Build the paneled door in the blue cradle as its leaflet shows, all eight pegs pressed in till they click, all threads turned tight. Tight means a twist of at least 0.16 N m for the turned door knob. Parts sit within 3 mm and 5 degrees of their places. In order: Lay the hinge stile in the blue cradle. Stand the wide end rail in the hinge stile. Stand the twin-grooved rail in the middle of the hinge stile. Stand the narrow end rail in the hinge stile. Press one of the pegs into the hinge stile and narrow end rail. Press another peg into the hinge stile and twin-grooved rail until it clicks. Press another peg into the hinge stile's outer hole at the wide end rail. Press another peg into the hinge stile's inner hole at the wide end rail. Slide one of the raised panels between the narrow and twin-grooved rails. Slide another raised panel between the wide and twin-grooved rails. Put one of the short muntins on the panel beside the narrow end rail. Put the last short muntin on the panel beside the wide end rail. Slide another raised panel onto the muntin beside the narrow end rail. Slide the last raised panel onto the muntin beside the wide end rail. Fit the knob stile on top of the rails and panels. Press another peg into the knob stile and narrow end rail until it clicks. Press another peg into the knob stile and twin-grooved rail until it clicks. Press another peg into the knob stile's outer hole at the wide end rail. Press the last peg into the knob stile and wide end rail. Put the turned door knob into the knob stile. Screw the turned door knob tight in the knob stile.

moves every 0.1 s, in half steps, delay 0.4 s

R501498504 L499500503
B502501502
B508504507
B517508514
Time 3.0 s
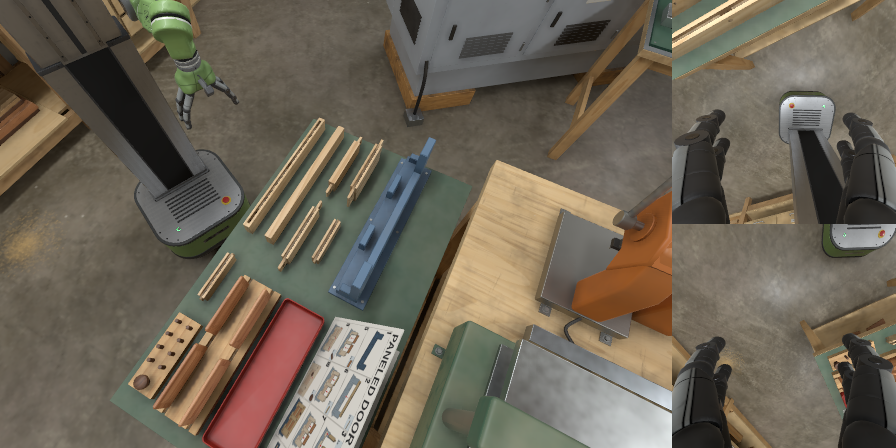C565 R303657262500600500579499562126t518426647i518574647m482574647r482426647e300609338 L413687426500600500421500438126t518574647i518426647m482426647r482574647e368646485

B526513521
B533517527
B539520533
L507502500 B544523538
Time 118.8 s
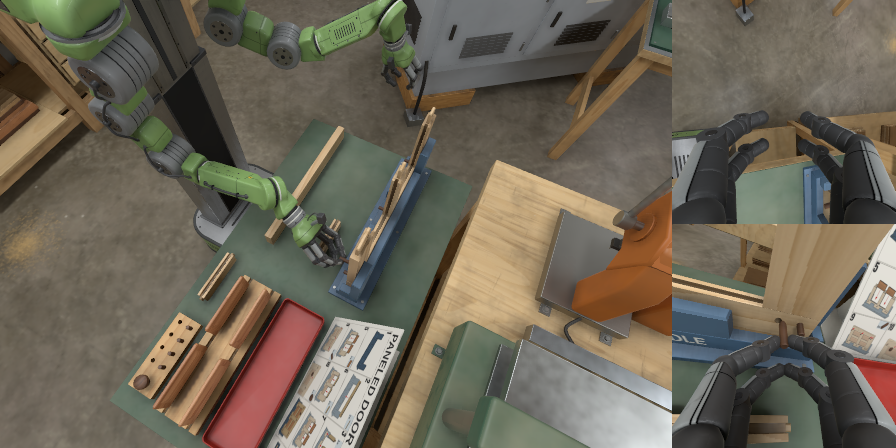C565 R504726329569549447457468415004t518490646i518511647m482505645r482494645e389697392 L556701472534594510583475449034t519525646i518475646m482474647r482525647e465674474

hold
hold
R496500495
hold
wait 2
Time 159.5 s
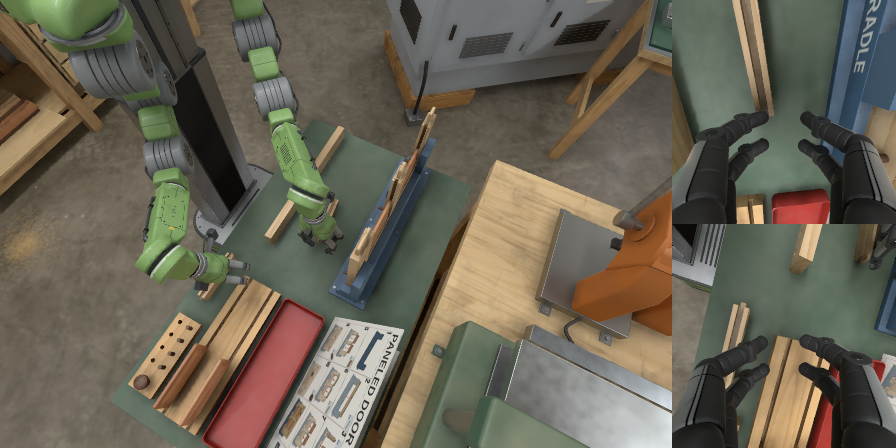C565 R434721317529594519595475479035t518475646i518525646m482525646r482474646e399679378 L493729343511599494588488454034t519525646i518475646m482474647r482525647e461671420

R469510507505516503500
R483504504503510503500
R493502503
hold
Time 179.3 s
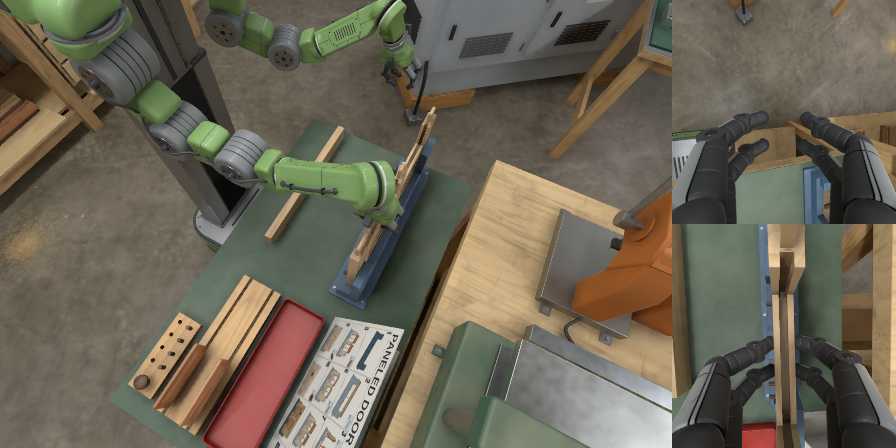C565 R530690344520595524588493454015t518485645i518516645m482515645r482484645e452656362 L556701472535593510582475449034t518525647i518475646m482475646r482525646e464676474

hold
hold
Rt500522488i500469484m500470485r500531483
R498498501t500506498i500492498m500492498r500508498
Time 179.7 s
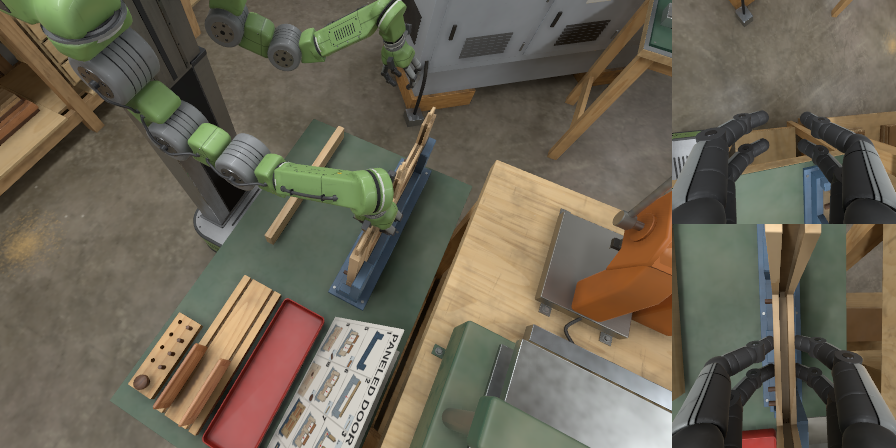C565 R530695344521595524588493454015t518485645i518516645m482515645r482484645e451660362 L556701472535593510582475449034t518525647i518475646m482475646r482525646e464676474

Rt500499500i500500501m500501500r500499500
Rt500499500i500501500r500499500
R496496501t500499499i500501499m500501499r500499499
R496490501t500499499i500502499m500501499r500499499
R494478502t500494500i500506500m500506500r500495500
R489464506t500493501i500506501m500508501r500494501 L497498500
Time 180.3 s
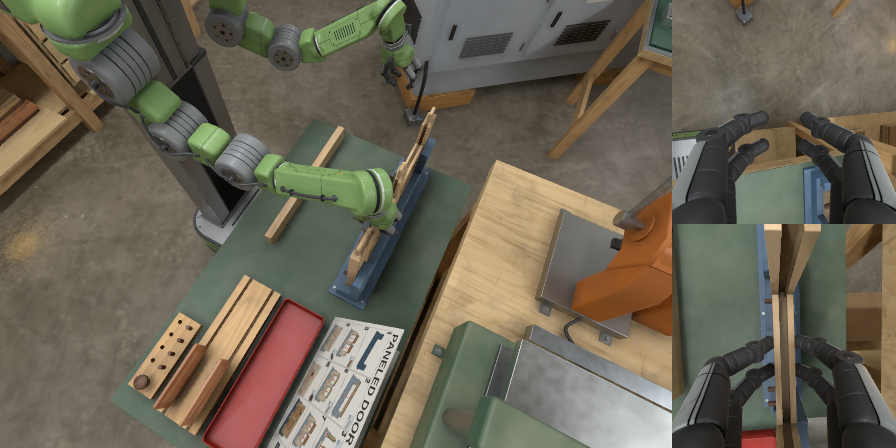C565 R530695344521595524588492453018t518483646i518517646m482517646r482482646e451660362 L556701472535593510582475449034t518525647i518475646m482475646r482525646e465676474

R474458513m500506501
R456456522m500503501
R436464529
R420474528t500502500i500498500m500498500r500502500
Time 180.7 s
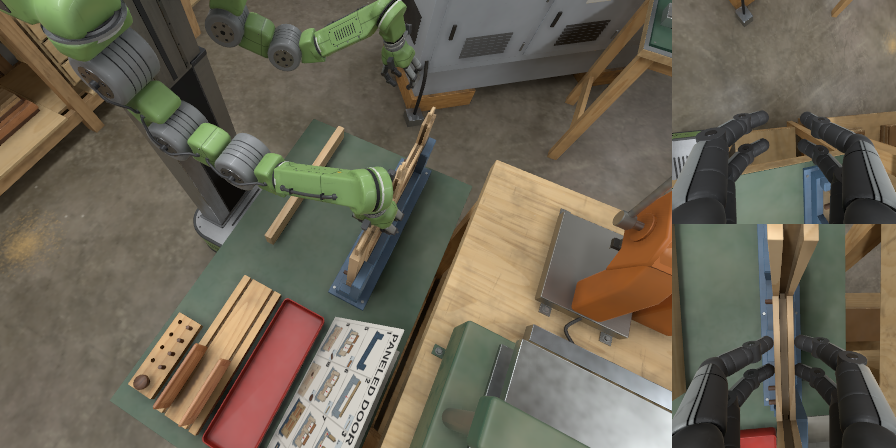C565 R529693345521595524588492454024t518480645i518520646m482520645r482480645e451659362 L556702472534593510582475449034t518525647i518475646m482475646r482525646e465676474

R413488514t500503500i500494499m500495499r500505499
R415500494t500513496i500480493m500480494r500520494
R421514463t500501500i500497500m500498500r500502500
R427522438500500503500i500506502m500504502r500495502
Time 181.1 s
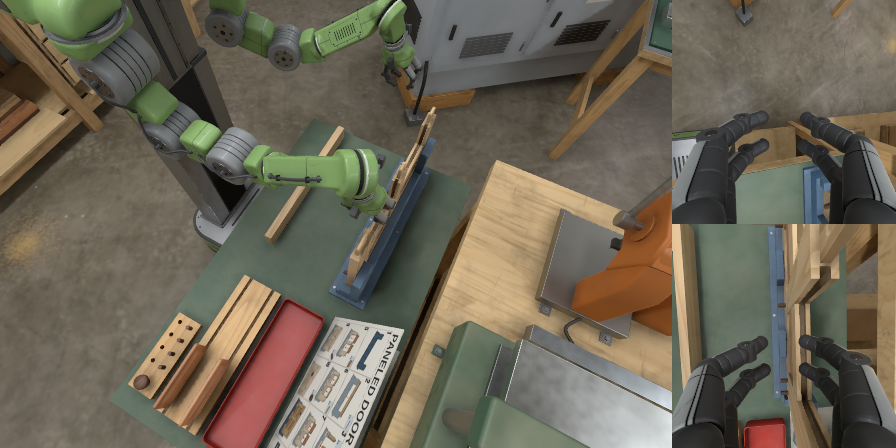C565 R521685349522595524588492453034t518475646i518525646m482525646r482476646e445658365 L556702472534593510582475449034t518525647i518475646m482475646r482525646e464676474

R428528424498500504500
R429530418497500505500t500498501
R428528417495500504500
R426526418
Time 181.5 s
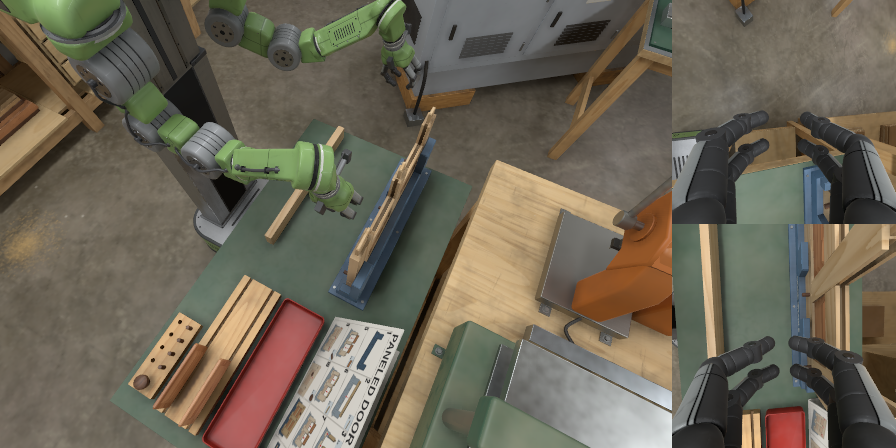C565 R505684349522595523588491453014t518483644i518513643m482514644r482486643e431659368 L555701472535593510582475449034t518525647i518475646m482475646r482525646e465676474

R426524418494500502500
R425524419
R424524422494502505500
R422522422493502503500
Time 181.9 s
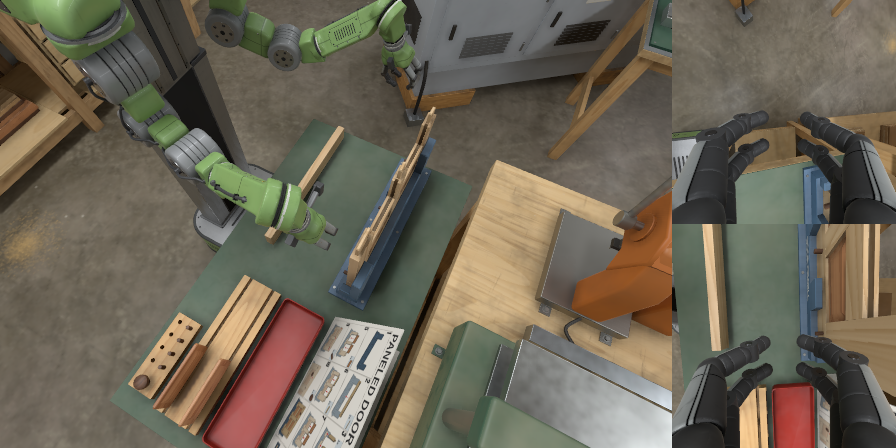C565 R489690330520595522588492453029t518478646i518522647m482522647r482478646e423660365 L556701472534593510582475449034t518525647i518475646m482475646r482525646e465676474

R421518425493502503500
R421516425491502505500
R420516426491500505500
R418516427491500505500
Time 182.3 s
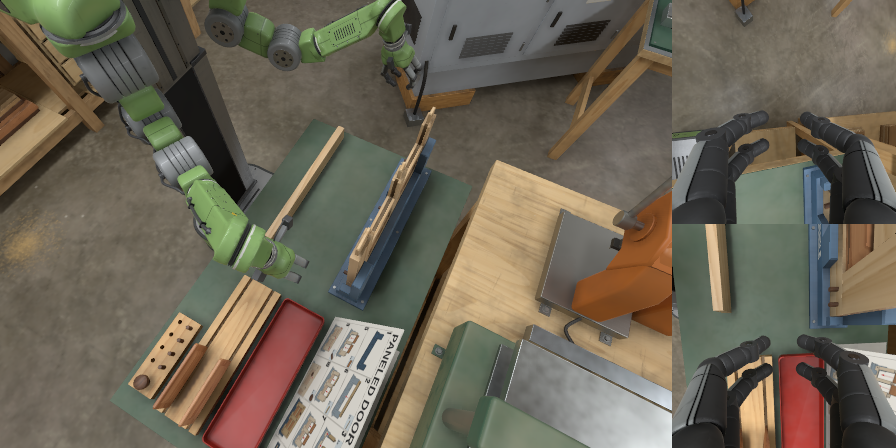C565 R473696313519596519588491453029t518478646i518523647m482522647r482478647e417660360 L556701472535593510582475449034t518525647i518475646m482475646r482525646e465676474

R418516427491502505500
R420514426490502503500
R420516426488500504500
R420518426488500504500
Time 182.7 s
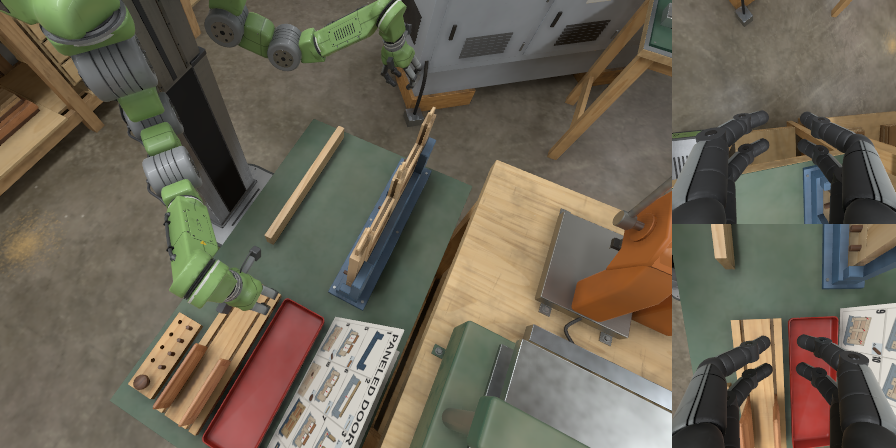C565 R456700296517598514588491453029t518478646i518523647m482522647r482478647e413661354 L556701472535593510582475449034t518525647i518475646m482475646r482525646e465676474

R420518426488500504500
R421520428490502503500
R421522428490502503500
R425522429490500503500
